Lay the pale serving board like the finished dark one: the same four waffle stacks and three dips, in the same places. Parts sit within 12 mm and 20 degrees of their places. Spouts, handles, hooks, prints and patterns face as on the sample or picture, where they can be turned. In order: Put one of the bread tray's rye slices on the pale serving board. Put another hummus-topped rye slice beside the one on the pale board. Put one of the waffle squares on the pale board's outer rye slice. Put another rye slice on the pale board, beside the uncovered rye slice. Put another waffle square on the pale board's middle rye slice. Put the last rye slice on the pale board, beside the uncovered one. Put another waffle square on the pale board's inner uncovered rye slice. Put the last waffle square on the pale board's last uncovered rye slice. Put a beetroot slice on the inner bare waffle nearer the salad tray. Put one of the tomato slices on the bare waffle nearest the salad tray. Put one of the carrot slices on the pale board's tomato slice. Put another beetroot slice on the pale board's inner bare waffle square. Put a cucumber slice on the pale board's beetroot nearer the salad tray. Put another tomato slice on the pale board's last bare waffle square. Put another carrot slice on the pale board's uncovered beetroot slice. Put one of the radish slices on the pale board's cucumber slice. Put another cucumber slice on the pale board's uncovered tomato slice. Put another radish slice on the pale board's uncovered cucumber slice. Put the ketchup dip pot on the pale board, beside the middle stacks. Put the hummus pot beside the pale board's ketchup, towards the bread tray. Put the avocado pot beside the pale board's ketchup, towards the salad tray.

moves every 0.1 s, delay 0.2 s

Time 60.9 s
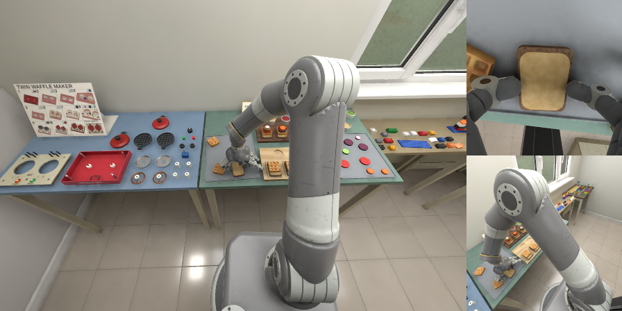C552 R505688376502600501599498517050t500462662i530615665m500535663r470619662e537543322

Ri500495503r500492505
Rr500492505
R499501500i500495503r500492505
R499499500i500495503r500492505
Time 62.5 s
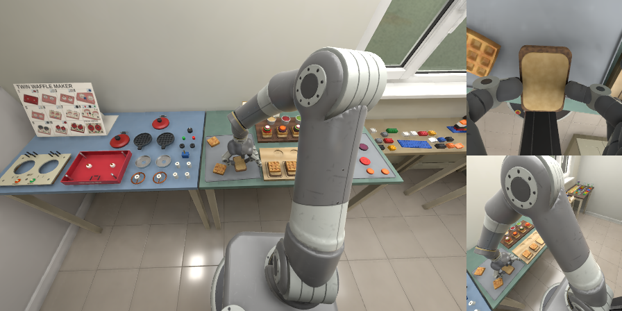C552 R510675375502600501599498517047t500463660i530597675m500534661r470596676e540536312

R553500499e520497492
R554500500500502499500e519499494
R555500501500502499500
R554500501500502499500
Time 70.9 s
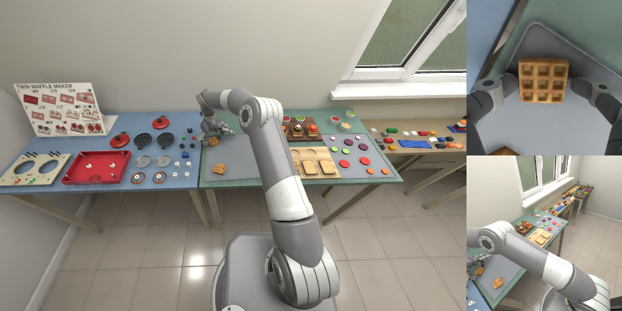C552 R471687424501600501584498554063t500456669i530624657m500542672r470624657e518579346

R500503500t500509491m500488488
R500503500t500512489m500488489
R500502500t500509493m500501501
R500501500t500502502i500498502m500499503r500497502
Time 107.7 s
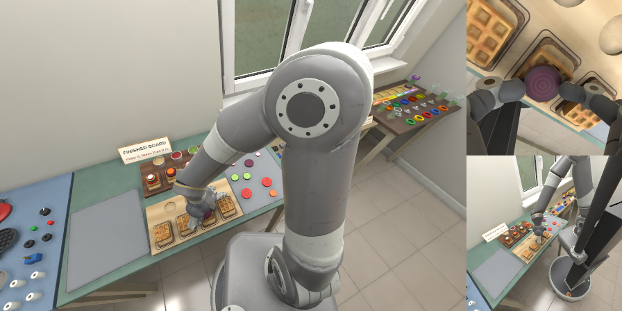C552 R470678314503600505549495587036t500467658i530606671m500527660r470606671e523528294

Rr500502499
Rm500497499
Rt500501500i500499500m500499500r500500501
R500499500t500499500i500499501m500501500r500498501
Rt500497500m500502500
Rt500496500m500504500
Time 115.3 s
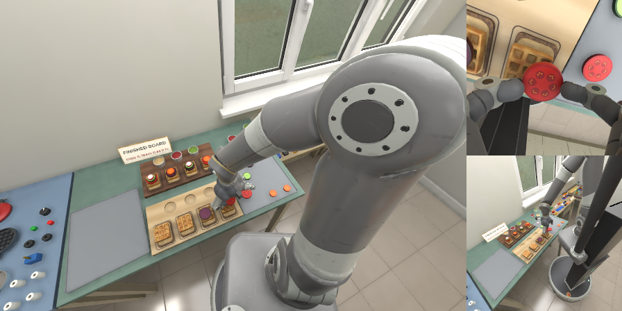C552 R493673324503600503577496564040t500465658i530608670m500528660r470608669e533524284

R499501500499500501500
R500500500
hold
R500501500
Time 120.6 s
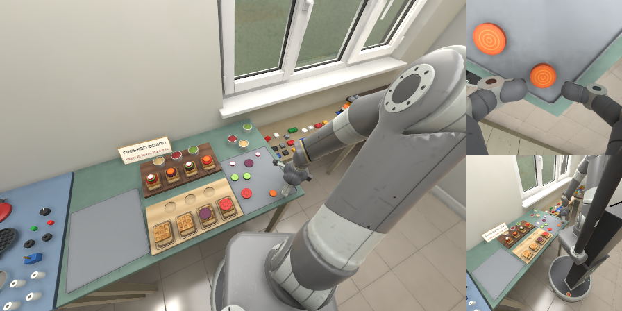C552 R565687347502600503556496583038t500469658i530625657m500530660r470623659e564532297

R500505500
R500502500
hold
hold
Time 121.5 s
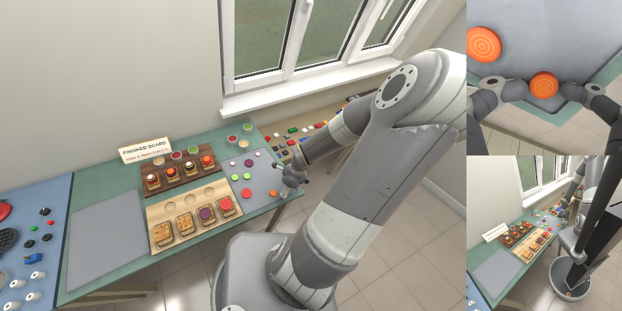C552 R564691347502600503556496583033t500471658i530625657m500527660r470622659e565534300

Rt500503500
Rt500499499i500499501m500498499r500502498
Ri500494505m500497498r500499500
Rt500501499i500493506m500495498r500498502
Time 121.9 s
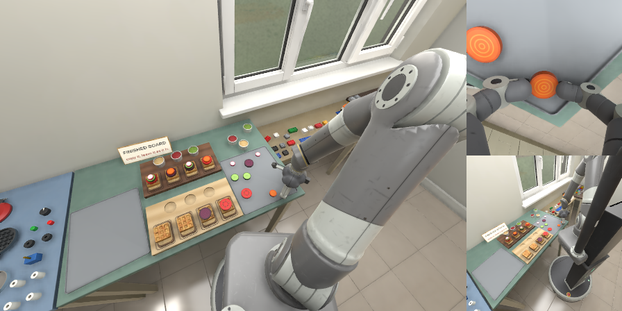C552 R564690347502600503556496583026t500474659i530625657m500523661r470622659e565534300

Rt500502499i500492506m500496499r500498502
Rt500503499i500493505m500497499r500499501
Ri500493505
hold
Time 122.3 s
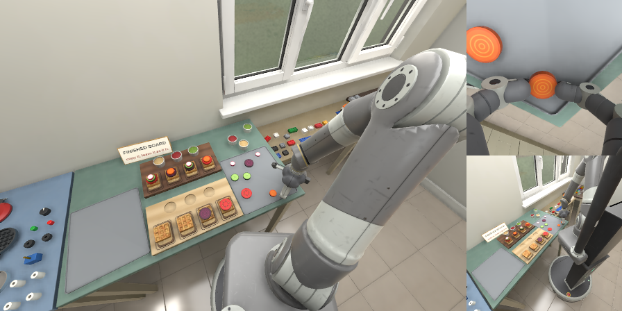C552 R564691347502600503556496583026t500473658i530617663m500522660r470618663e565534300

Rt500502499i500496503
R500498500
R500496500
R500493500
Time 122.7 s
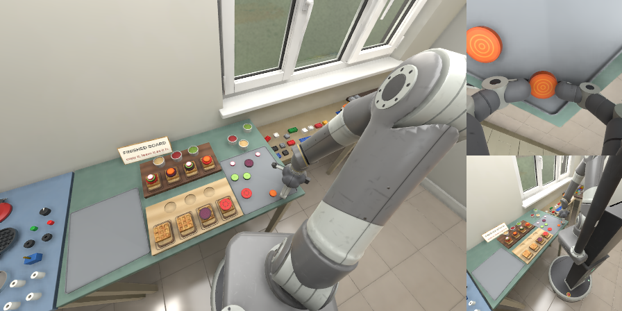C552 R564691347502600503556496583026t500473658i530612667m500522660r470617663e565534300

R499489500
R494480500e496491481
R486472500
R473471498
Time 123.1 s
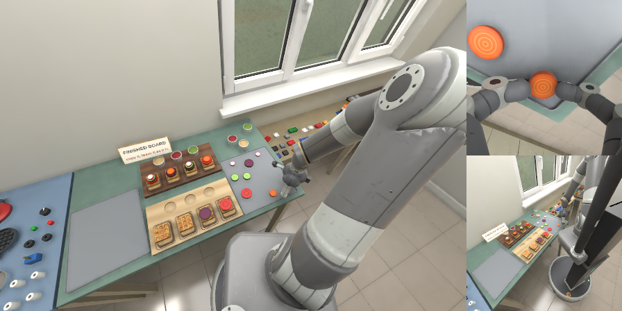C552 R564686347502600503556496583026t500473658i530610668m500522660r470617663e563531294

R461475497500499500500
R454482496500498501500
R451488493500498501500
R450492491
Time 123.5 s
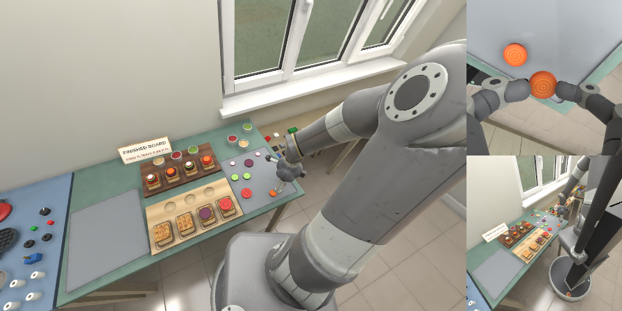C552 R551674346503600504555495583026t500473658i530610668m500522660r470617663e553525285

R450495488499498501500
R451497485
R451499483500498501500
R452500481
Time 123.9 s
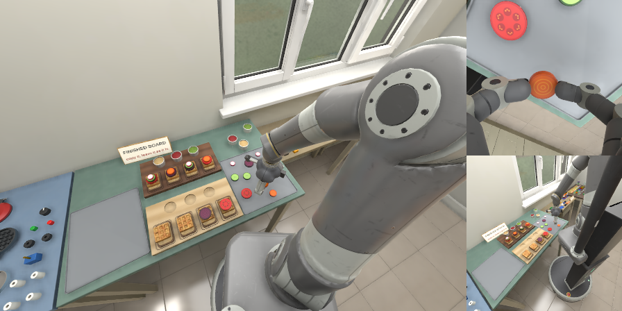C552 R532671343503600503553496585026t500473658i530610668m500522660r470617663e546524283

R453500479500498501500
R455500477
R457501475499498501500
R463502477
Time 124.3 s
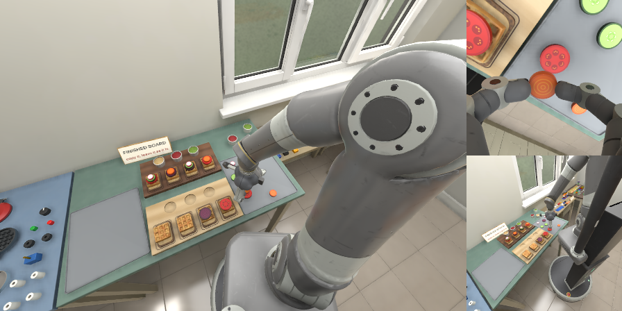C552 R510671335503600504551495586026t500473658i530610668m500522660r470617663e539523281

R470503480e496501507
R481504486500499501500
R490506493
R496504497
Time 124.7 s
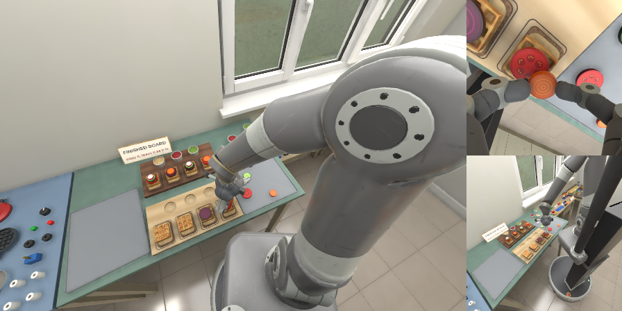C552 R492672324502600504549496587026t500473658i530610668m500522660r470617663e535523282

hold
hold
hold
hold
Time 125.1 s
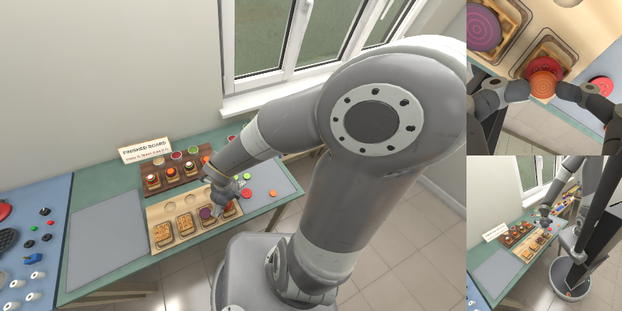C552 R491673323502600504549496587026t500473658i530610668m500522660r470617663e534524284

R501505500
R501509500
R501509501
R500507500
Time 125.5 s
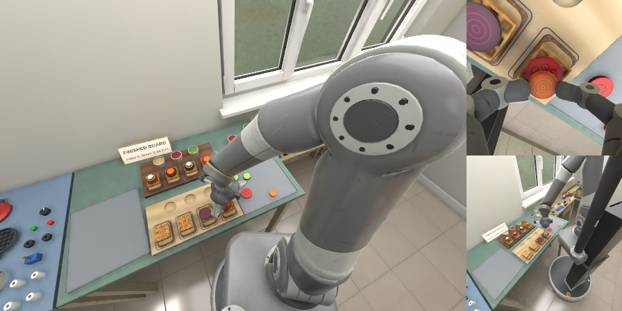C552 R491674323502600504549496587026t500473658i530610668m500522660r470617663e534524287

hold
hold
hold
Rt500501499m500498499
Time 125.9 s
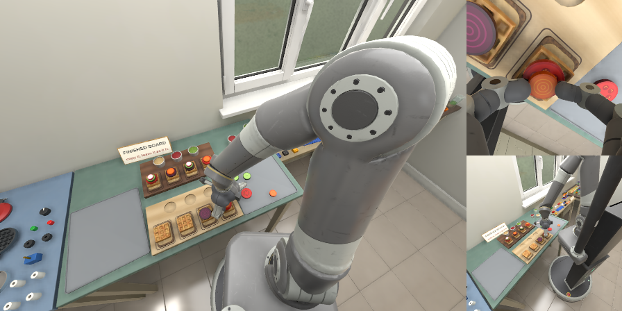C552 R491677323502600504549496587026t500473658i530610668m500522660r470617663e534525289

R500499500t500499500m500499500
Rt500498500m500502500
Rt500497500m500503500
Rt500496500m500505500
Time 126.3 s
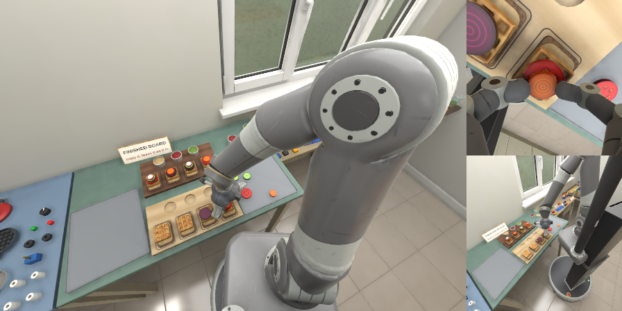C552 R491677323502600504549496587027t500472658i530610668m500522660r470617663e534525288

Rt500498500i500506496m500505500r500503497
Ri500510493r500505496
R500499500t500498500i500511492m500503500r500505495
R500495500t500492502i500508493m500508502r500505496
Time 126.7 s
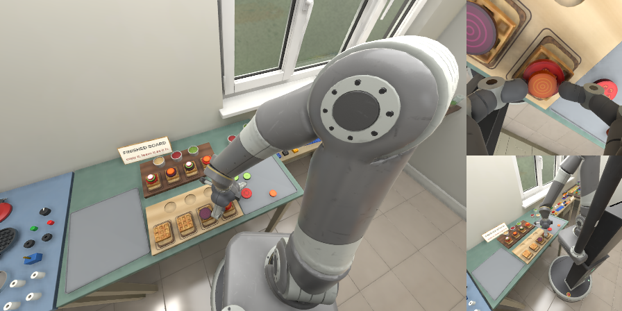C552 R491676323502600504549496587035t500469658i530613666m500527660r470617663e534525288

R501490502i500505495m500508502r500505496
R506487512t500494502
R512487524500501500500i500503498r500504496
R517492537500502500500r500504497
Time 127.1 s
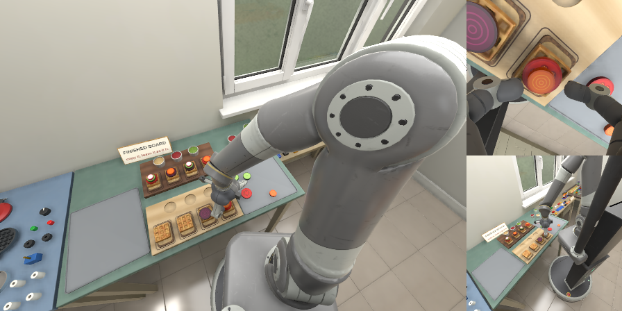C552 R492673325502600504549496587049t500463660i530623658m500535662r470621660e535524285

R520497544
R522500548500502499500
R523500548500502499500e517511528
R522500547500502500500
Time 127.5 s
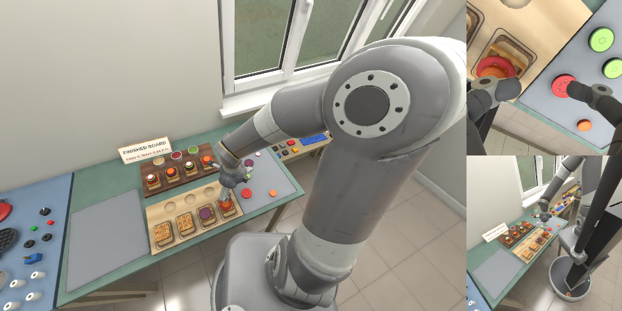C552 R501671343502600503551496586051t500462660i530625657m500536662r470624658e540526292

R522501547501502500500
R522503547501502499500
R521506547501502499500
R521510546501502500500
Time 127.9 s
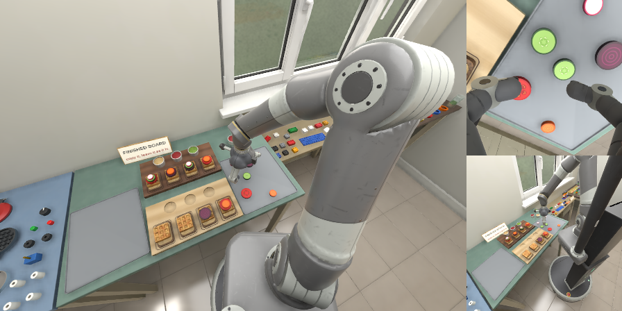C552 R509671361502600503553497585051t500462660i530625657m500536662r470625657e546530301

R520515543
R516521534501501500500
R510524524
R505520513501501499500e504514518
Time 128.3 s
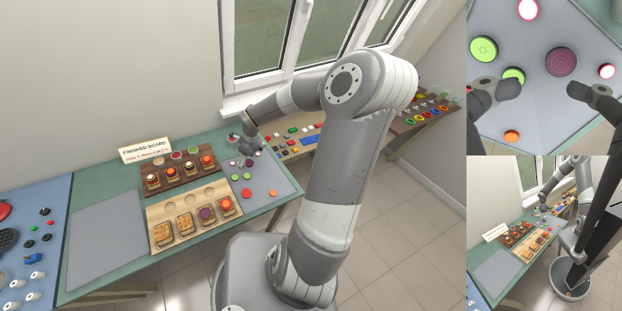C552 R519676380502600503555497583051t500462660i530625657m500536662r470625657e551538314

R501513504e502508510
R500506500501500500500e499503503
hold
hold
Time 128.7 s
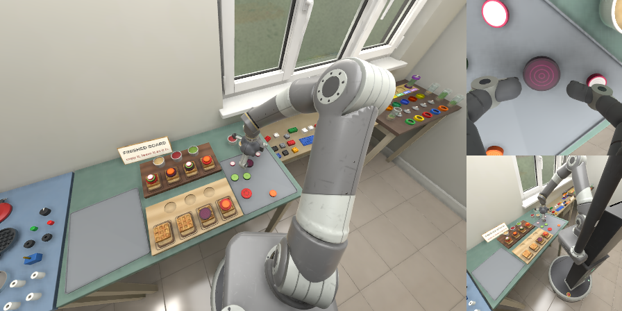C552 R521684385502600503556496583051t500462660i530625657m500536662r470625657e553545322

hold
R499506499
R499512499
R500512499
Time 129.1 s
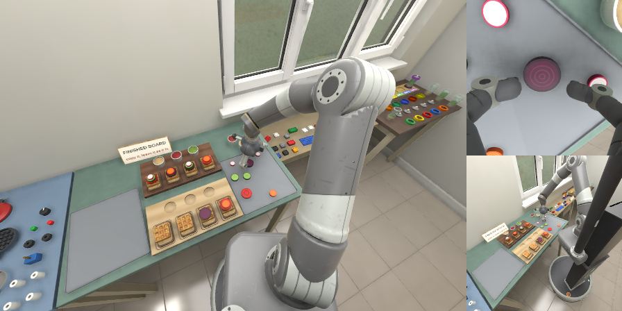C552 R521684385502600503556496583051t500462660i530625657m500536662r470625657e553545322

R500509500
R500505500
hold
R500500500
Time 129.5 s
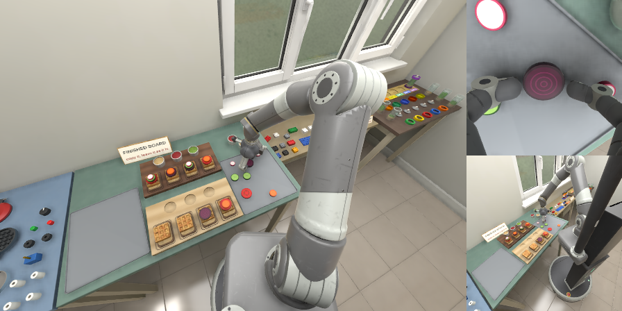C552 R521689385502600503556496583051t500462660i530625657m500536662r470625657e552547325

hold
Rt500505498m500496498
R500501500m500495498
Rt500505498
R500501500m500497499
Rm500494499
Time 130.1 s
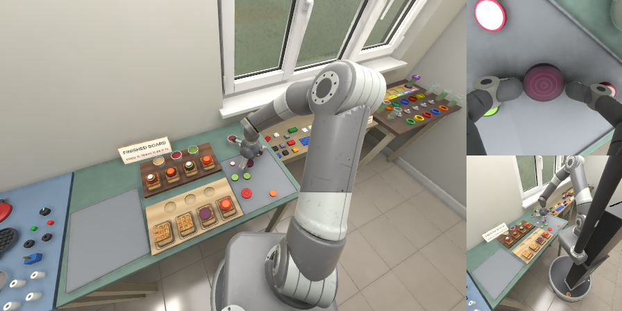C552 R521690385502600503556496583044t500465659i530625657m500533661r470625657e552547325

Rt500503500m500499500
Rt500505500i500498501m500497499r500497502
Rt500506499i500495504r500493506
Ri500494505m500496498r500493506
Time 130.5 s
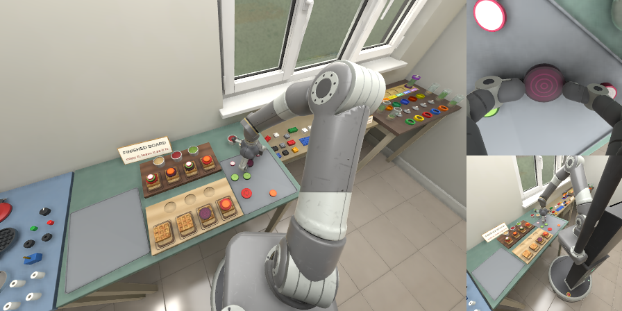C552 R521690385502600503556496583041t500466658i530625657m500531660r470625657e552548325

Rt500504499i500492506r500494505
Ri500492506r500492506
Rt500503499i500492506r500492506
Ri500493505r500492505
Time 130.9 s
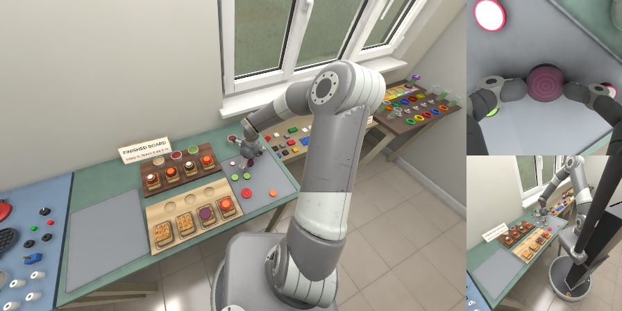C552 R521690385502600503556496583039t500469658i530617663m500532660r470617663e552547325

Ri500494504m500495499r500494504
R500499500i500494503r500495503
R500498500t500503499i500495503r500496503
R500497500i500496503m500495498r500496503
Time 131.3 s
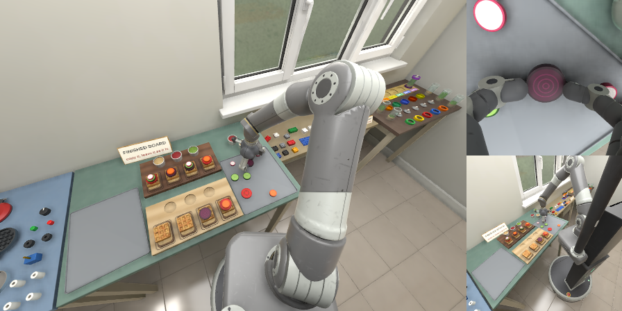C552 R521690385502600503556496583038t500469658i530610668m500531660r470609669e552548325

R500496500i500497502r500496502
R500493500
R499488499
R495479494500499500500
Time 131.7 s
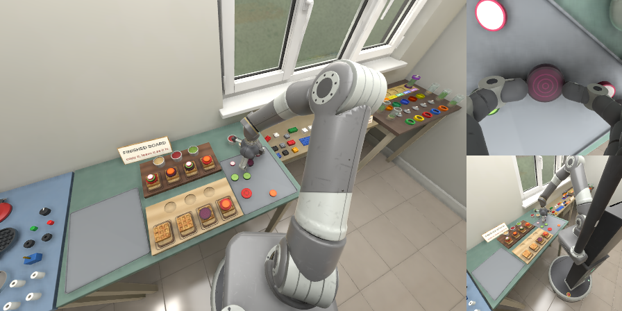C552 R521689385502600503556496583038t500470658i530605671m500530660r470604672e552547324

R489472487i500499500m500496499
R480472477500497500500
R471477467499496500500
R467485462499495500500e488484479
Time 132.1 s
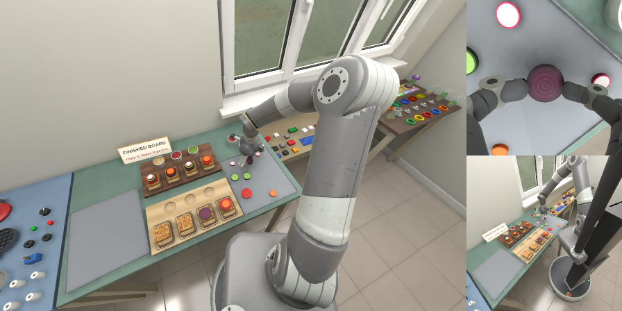C552 R518680382502600504555496583037t500470658i530603672m500530660r470603672e551542318

R465491461499495500500e487487482
R465495460499495500500e485489484
R465497460500495500500e485491485
R465498460500495500500
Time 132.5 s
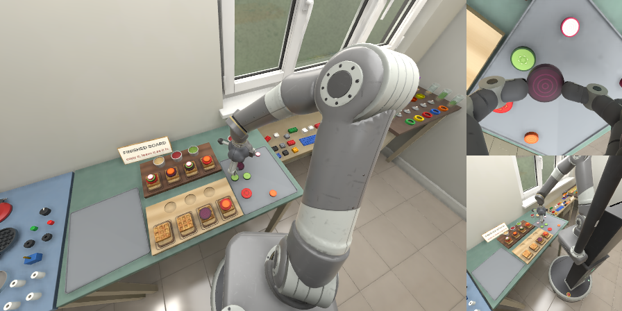C552 R504673367502600504549496587037t500470658i530602672m500530660r470603672e545534308

R465500460499495500500
R465500460499495501500
R465500460499495501500
R465500459499495500500
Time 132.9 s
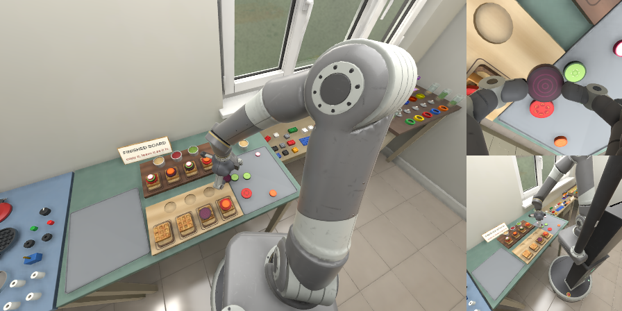C552 R487672347502600504542496591037t500470658i530602672m500530660r470603672e536530301

R465500459500495500500
R464500460500495501500
R465500460499495501500
R465500460499495500500e483503501
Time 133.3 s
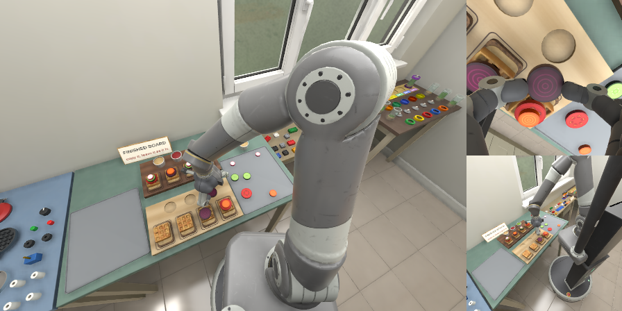C552 R471672329502600504534495594037t500470658i530602672m500530660r470603672e528529297

R465500461500496500500e482504502
R469501465500496501500e481504502
R475503471499496501500
R484505481
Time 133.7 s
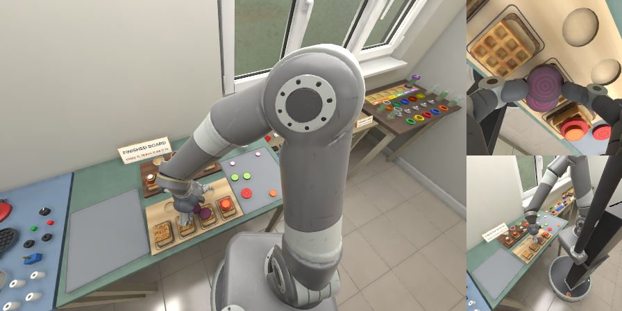C552 R455672312502600505528495596037t500470658i530602672m500530660r470603672e519530298

R492507490499499500500
R497504496
hold
hold
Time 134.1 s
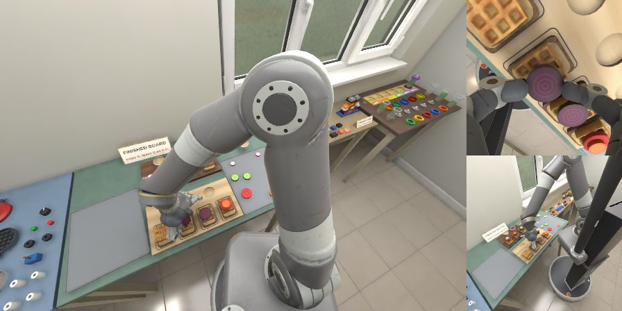C552 R449674305501600504525496597037t500470658i530602672m500530660r470603672e515532299

R500505500
R499509499t500503498i500501500m500497499
R499509499i500502499r500502499
R499507500i500503499m500498500r500503498
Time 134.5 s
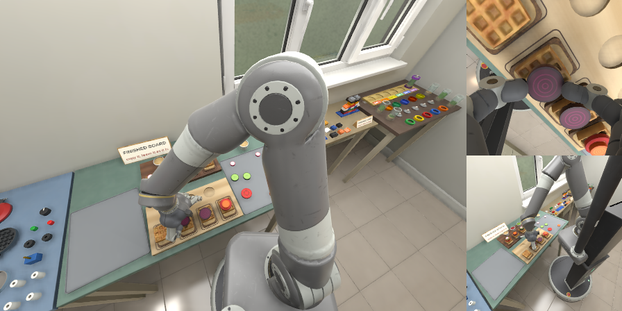C552 R449675305501600503525496597037t500470658i530602672m500530660r470603672e514533300

Ri500503498r500504498
R500501500t500502499i500504498r500504498
Ri500503498m500497499
Ri500503498r500502499
